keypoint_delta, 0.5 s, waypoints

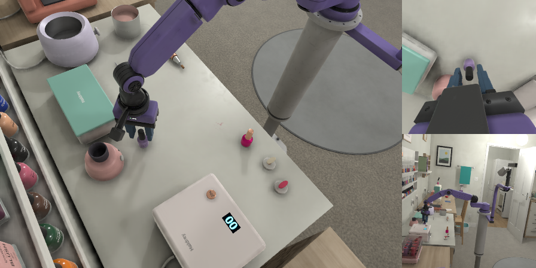R -114 636 378, 0 100 0, 99 0 -13, 38. Camera 695, 6 86 51, 100 -7 0

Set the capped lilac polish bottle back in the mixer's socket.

R501500499523500446476500554
